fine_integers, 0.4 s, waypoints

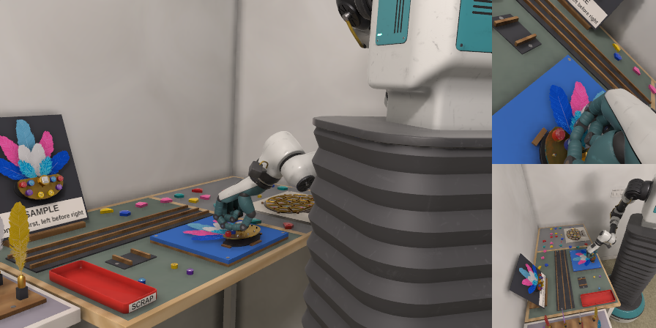R 212 -349 39, 2 0 -100, 74 -67 2, 0, tips 17 40 105, 20 51 106, 6 43 74, -10 41 66, -22 39 60. Base. Camera 499 687 391, -29 -94 -18, -96 28 4
21182,-34869,3883,28621,12704,264,0,1705,4021,10473,1959,5105,10593,642,4336,7417,-963,4058,6631,-2150,3946,5979,0,0,0

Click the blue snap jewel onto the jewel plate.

21007,-34980,4032,28779,12634,7,627,1741,2938,10708,1757,6474,10780,628,4310,7335,-966,4086,6541,-2136,3948,5989,-46,-78,2
